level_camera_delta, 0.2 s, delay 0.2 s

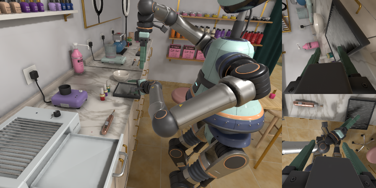R 22 239 704, 0 100 0, 13 0 99, 80. L -38 438 842, -55 38 74, 23 93 -30, 50. Camera 507, 3 50 86, 100 -5 0

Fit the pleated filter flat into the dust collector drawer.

R500500500 L544500447520500514500
